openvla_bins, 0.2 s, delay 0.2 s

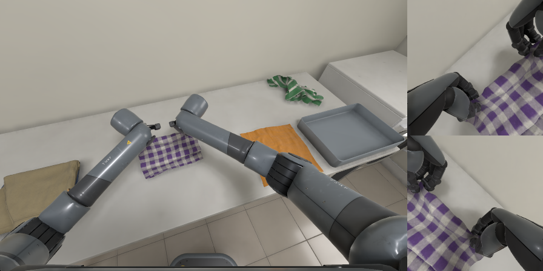R -77 -13 796, 6 72 69, -43 -60 67, 0, tips 17 43 121, 25 58 125, 6 60 124, -13 54 121. L -246 34 759, 3 75 67, 26 64 -72, 0, tips 17 -42 122, 24 -58 124, 6 -57 124, -13 -52 121. Base. Head 0 52. Camera 1504, 0 -62 -78

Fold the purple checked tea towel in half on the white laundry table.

126 130 141 127 128 128 0 128 128 128 128 128 128 128 128 128 128 128 128 126 130 141 128 128 128 0 128 128 128 128 128 128 128 128 128 128 128 128 128 128 128 128 128
